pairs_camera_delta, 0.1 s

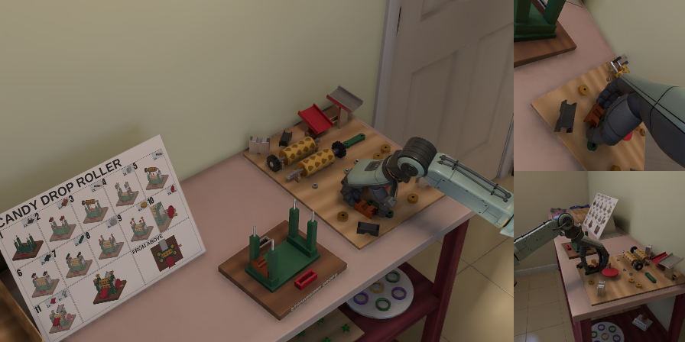R 270 84 1924, 14 64 76, -80 -37 47, 60, tips 19 17 148, 27 96 150, 5 96 150, -16 96 145. Base. Camera 1358, 0 -75 -66

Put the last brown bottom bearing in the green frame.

position x=+0 y=+0 z=+0 grip=-12 thumb thumb_x=+0 thumb_y=+8 thumb_z=+0 index index_x=+0 index_y=-7 index_z=+0 middle middle_x=+0 middle_y=-7 middle_z=+0 ring ring_x=+0 ring_y=-7 ring_z=+0
